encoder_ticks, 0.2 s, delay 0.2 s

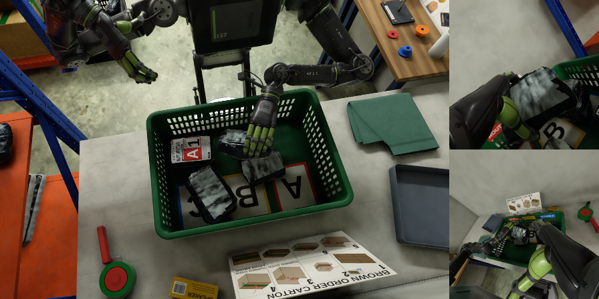R joints 39 75 24 122 126 -95 81, 272 -252 522, -16 83 -54, 96 2 -26, 96, tips 16 -37 106, 21 130 107, 4 131 108, -13 131 104, -31 124 85. L joints 59 33 -75 130 4 -68 69, 463 -23 261, 49 -31 -81, -73 37 -58, 96, tips 15 15 120, 21 -120 114, 4 -119 116, -13 -117 115, -29 -114 94. Torso joints 456. Base. Camera 835 -171 1087, -40 7 -91, 18 98 -1
2496,2898,2322,3436,3483,967,2971,96,16,-37,106,21,130,107,4,131,108,-13,131,104,-31,124,85,2720,2425,1195,3523,2090,1276,2834,96,15,15,120,21,-120,114,4,-119,116,-13,-117,115,-29,-114,94,456,0,0,2048

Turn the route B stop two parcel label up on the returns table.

2682,2947,1979,3334,3596,1027,2952,96,16,-37,106,21,130,107,4,131,108,-13,130,105,-31,125,84,2752,2439,1179,3530,2024,1425,2776,96,17,-9,125,20,-109,118,5,-112,119,-12,-112,117,-29,-114,94,456,0,0,2048
